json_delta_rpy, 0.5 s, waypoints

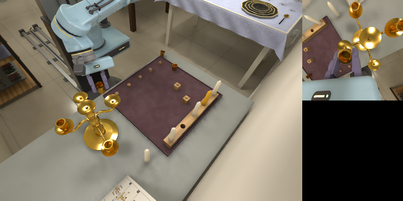R 580 -266 266, 49 -19 -85, -35 -94 0, 28. Camera 942 -390 684, -39 42 -82, 72 70 2

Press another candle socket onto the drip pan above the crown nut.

{"arm": {"position": {"x": -1.2, "y": -40.0, "z": 0.6}, "rotation": {"roll": -0.1, "pitch": -0.2, "yaw": -0.8}, "grip": 0.00}}
